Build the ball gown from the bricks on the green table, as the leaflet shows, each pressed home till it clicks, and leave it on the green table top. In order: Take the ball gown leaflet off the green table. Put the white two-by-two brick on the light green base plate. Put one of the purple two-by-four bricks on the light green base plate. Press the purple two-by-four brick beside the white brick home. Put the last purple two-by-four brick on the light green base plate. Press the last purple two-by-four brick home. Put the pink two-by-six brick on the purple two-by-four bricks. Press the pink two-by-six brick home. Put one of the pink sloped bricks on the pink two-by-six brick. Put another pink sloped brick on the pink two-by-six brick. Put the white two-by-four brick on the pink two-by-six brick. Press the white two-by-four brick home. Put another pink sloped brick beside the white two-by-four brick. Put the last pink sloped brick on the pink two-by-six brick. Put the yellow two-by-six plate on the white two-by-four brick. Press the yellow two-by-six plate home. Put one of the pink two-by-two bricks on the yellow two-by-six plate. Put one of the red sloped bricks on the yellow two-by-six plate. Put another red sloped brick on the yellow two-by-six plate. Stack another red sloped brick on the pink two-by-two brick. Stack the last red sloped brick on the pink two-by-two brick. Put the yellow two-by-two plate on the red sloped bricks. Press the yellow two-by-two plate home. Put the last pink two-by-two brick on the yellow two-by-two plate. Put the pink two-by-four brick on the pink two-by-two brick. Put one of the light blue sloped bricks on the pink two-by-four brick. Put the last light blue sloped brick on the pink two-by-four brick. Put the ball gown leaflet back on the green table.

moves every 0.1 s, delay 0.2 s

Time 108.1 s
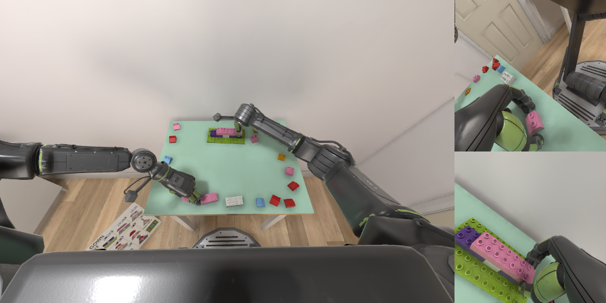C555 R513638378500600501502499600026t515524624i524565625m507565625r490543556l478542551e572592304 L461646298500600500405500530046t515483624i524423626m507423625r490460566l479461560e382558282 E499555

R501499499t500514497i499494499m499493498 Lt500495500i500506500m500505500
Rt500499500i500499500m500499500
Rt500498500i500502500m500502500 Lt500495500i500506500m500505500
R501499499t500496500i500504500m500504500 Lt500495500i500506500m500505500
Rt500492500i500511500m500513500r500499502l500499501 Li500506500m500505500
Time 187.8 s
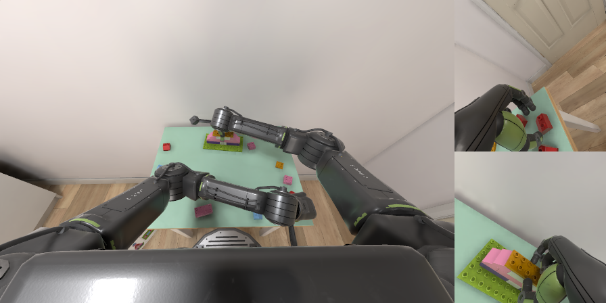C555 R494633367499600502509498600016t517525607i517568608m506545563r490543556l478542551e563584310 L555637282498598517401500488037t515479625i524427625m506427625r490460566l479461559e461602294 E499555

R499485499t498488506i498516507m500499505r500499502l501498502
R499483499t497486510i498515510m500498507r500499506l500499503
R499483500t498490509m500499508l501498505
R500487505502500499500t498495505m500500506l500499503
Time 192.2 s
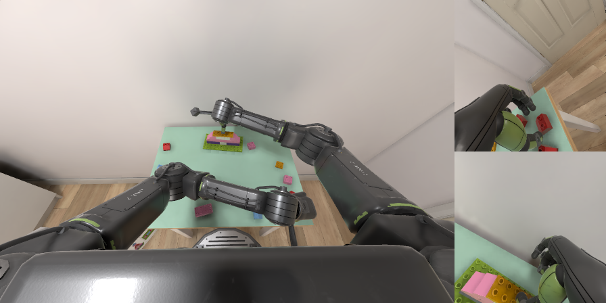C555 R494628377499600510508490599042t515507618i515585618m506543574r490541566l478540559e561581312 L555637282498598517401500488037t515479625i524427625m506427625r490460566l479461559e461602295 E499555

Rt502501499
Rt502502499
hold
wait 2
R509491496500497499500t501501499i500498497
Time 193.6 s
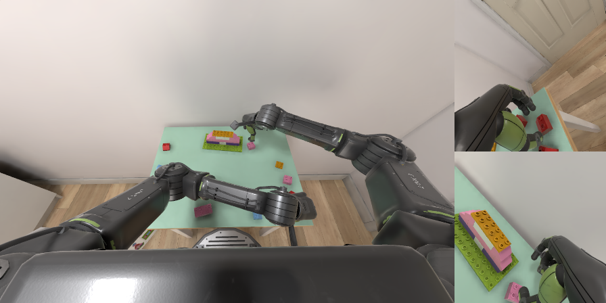C555 R524631362500600502471498596032t515514614i515580616m506543573r490540565l479539559e597580299 L555637282498598517401500488037t515479625i524427625m506427625r490460566l479461559e460602295 E499555

Rt500496496i500504496m500500503r500500503l500500503
R499499499500500500500t500496499i500504500m500500503l500500503
Rt500500499i500500499m500500501r500501501l500500501
Rt500497500i500503500m500500501r500500501l500500501
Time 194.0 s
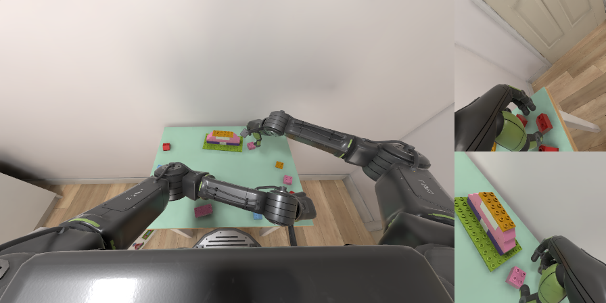C555 R527634361500600501467499595032t515514613i515580614m506543573r490541565l479539559e600580297 L555637282498598517401500488037t515479625i524427625m506427625r490460566l479461559e461602295 E499555

Rt500496502i500505503m500500505
Rt501489508i502514509m499505524
Rt500482511i503524509m499528544
Rt500479508i507521506m500552544
Rt497485503i506510502m501552527
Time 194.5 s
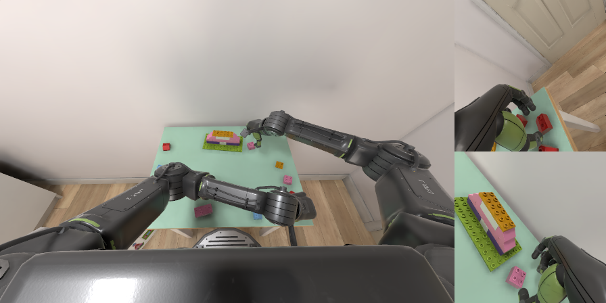C555 R527634361500600501467499595045t516507618i516590621m506544588r490540566l479539560e600580297 L555637282498598517401500488037t515479625i524427625m506427625r490460566l479461559e461602295 E499555

Rt500492500i505499502m501534508
Ri502499500m501518500
hold
Rt500499500
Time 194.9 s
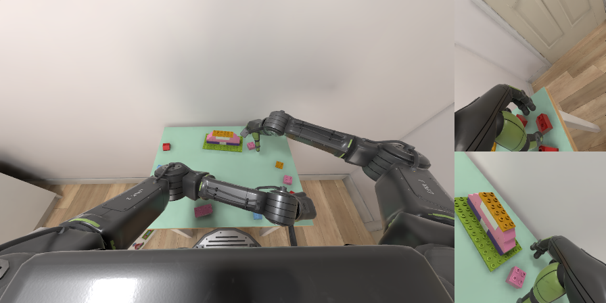C555 R527634361500600501467499595096t515489623i523603625m506601625r490540566l479539560e600580297 L555637282498598517401500488037t515479625i524427625m506427625r490460566l479461559e461602295 E499555

Rt500516501i501490500m500487500
R499500499m500487500
R499501499t500514501m500487500
R499501499i500492499m500488500
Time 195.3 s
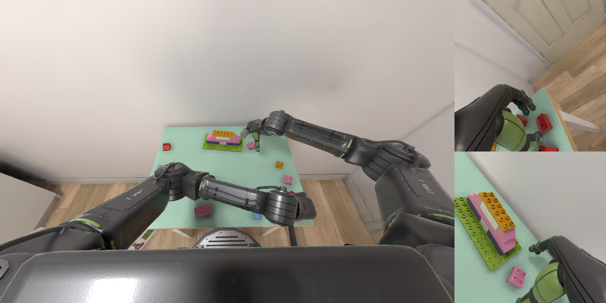C555 R527634361500600501467499595089t515494624i524596627m506599625r490540566l479539560e600580297 L555637282498598517401500488037t515479625i524427625m506427625r490460566l479461559e461602295 E499555

Rt500506499i500489500m500489501
R499500499499499500500t500500498i500496500m500495500
R499501499t500507499i500495500m500496500
R499501499500500500500t500500499i500498500
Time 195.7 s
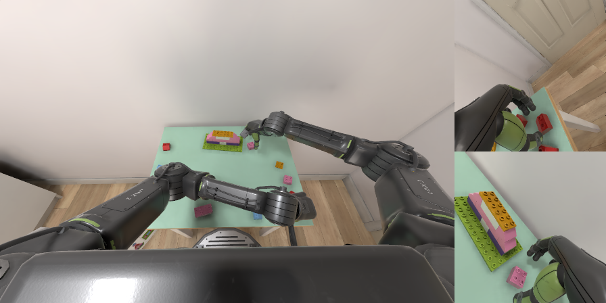C555 R527635361500600501467499594062t515507625i524584626m506584626r490540566l479539560e600580297 L555637282498598517401500488037t515479625i524427625m506427625r490460566l479461559e461602295 E499555

R500501498t500505500i499495500m500495500r500500498l500500498
Rt500501500i500499500m500499500r499500500l501500500
R499500499t500506500i500498500m500498500r500500499l500500499
R499501499t500502500i500501500m500501500r500500501l500500501
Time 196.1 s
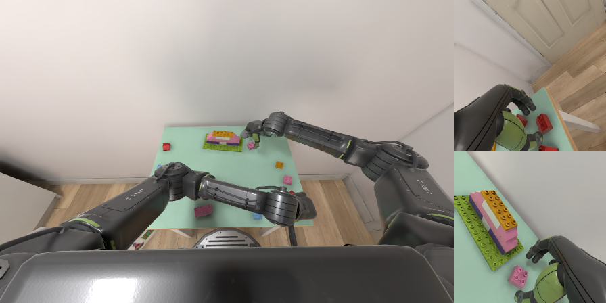C555 R527636360500600500467500594055t515510624i524581626m506580625r490540565l479539559e600581296 L555637282498598517401500488037t515479625i524427625m506427625r490460566l479461559e461601294 E499555

R499501499t500501500m500501500
hold
R499502499
R499507499e499500500
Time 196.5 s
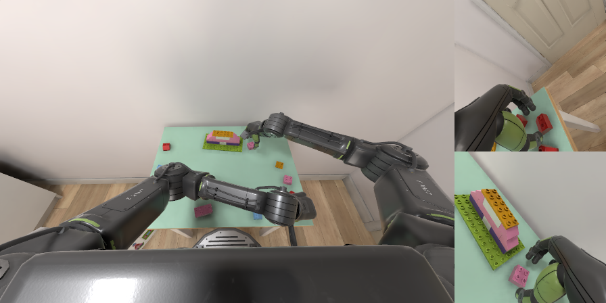C555 R527637360500600500467500594053t515513624i524581626m506581625r490540566l479539559e600581296 L555637282498598517401500488037t515479625i524427625m506427625r490460566l479461559e461601295 E499555

R499512499
R499515499500500500500
R499513498
R500505499
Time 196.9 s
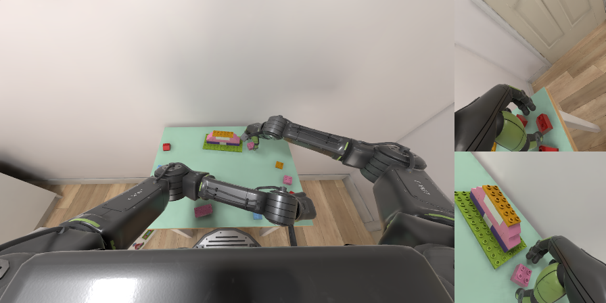C555 R527641360500600500467500594053t515513624i523581626m506581625r490540566l479539560e599583296 L555637282498598517401500488037t515479625i524427625m506427625r490460566l479461559e461602294 E499555

hold
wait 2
Rt500505500i500495500m500495500
hold
R499499499i500495500m500495500
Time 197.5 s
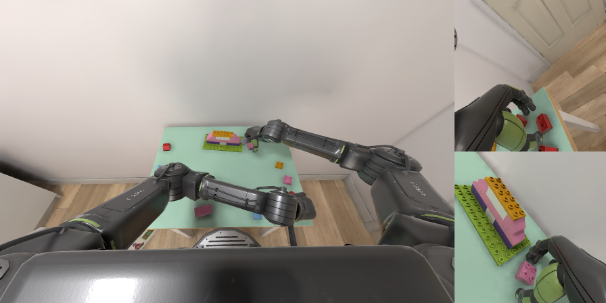C555 R527644360500600500467500594052t515513624i523581626m506580625r490540566l479539560e599584296 L555637282498598517401500488037t515479625i524427625m506427625r490460566l479461559e461602294 E499555

Rt500504500i500495500m500495500
Rt500504500i500494500m500495500
Rt500504500i500494500m500495500
Rt500504500i500494500m500495500
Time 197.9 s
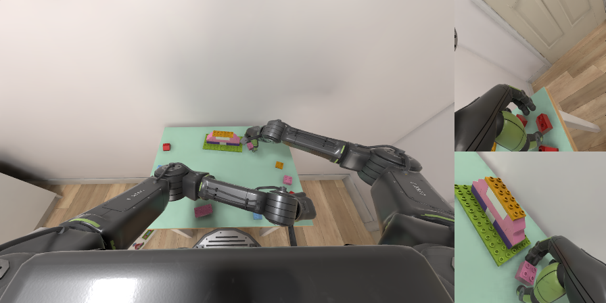C555 R527644360500600500467500594041t515518624i523574626m506574625r490540566l479539560e599584296 L555637282498598517401500488037t515479625i524427625m506427625r490460566l479461559e461602294 E499555

Rt500504500i500494500m500495500
Rt500504500i500494500m500495500
Rt500505500i500494500m500495500
Rt500504499i500497499m500498499
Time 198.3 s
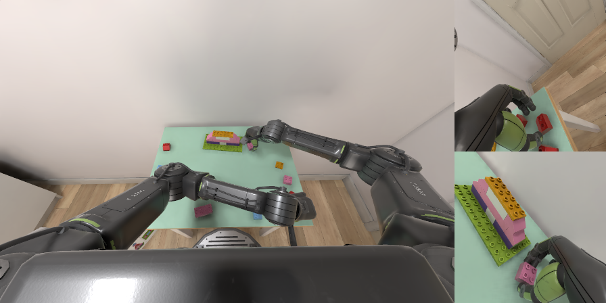C555 R527644360500600500467500594030t515523625i524567626m506568625r490540566l479539560e599584296 L555637282498598517401500488037t515479625i524427625m506427625r490460566l479461559e461602294 E499555

Rt501515497i499493498m500495498r500500498l500500498
Rt502524493i498489496m500491496r500500497l501500497
Rt502527492i498487496m499489496
Rt502527491i498486495m499487495r500500497l501501497
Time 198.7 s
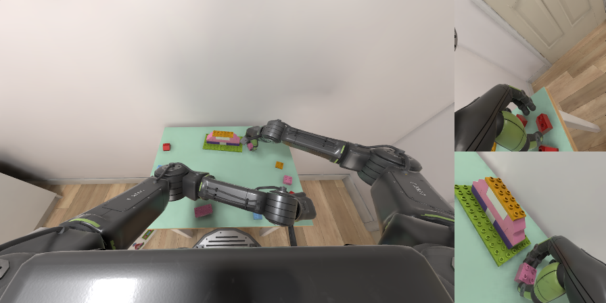C555 R527644360500600500467500594027t515524625i524565626m506566625r490540565l478539559e599584296 L555637282498598517401500488037t515479625i524427625m506427625r490460566l479461559e461602294 E499555

Rr500500497
Rl500500498
Rt503526492r500500497l500500498
hold
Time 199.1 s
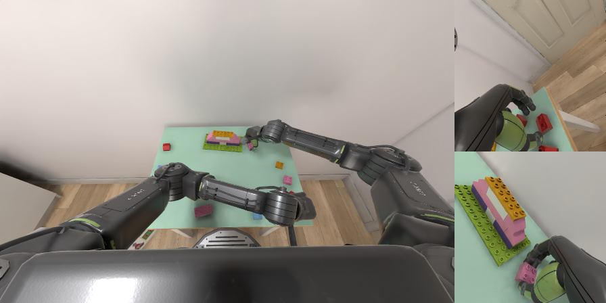C555 R527644360500600500467500594026t515525624i523565625m506566625r490540560l479540554e599584296 L555637282498598517401500488037t515479625i524427625m506427625r490460566l479461559e461602294 E499555

Rr500501497l500501498
hold
hold
Rr499501499l500501498
hold
hold
Rr500501499
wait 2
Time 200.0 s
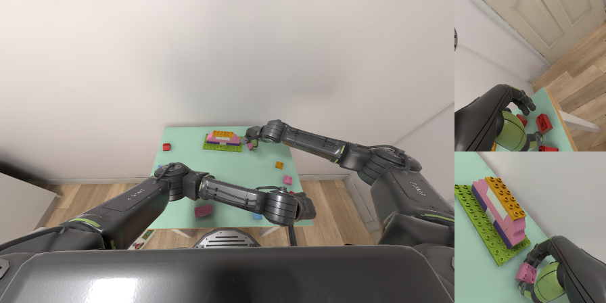C555 R527644360500600500467500594026t515525624i523565625m506566625r490542556l478541551e599584296 L555637282498598517401500488037t515479625i524427625m506427625r490460566l479461559e461602294 E499555

R499486500
R499472500
R498458500
R495451500499501500500
R481453503500507500500e488480518
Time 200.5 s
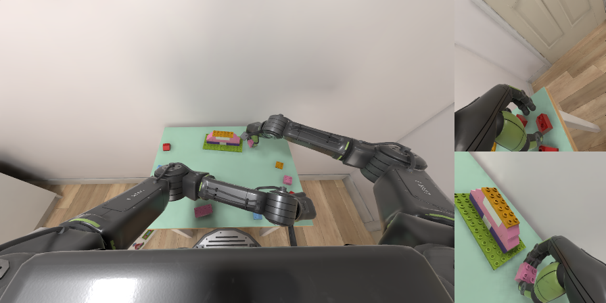C555 R527634360500600500467500594026t515525624i523565625m506566625r490542556l478541551e600580297 L555637281498598517401500488037t515479625i524427625m506427625r490460566l479461559e461602294 E499555

R465463506500513499500e469487526
R453478508500517499500e451497529
R446490510500519499500e440502527
R446499510501520499500e435503522
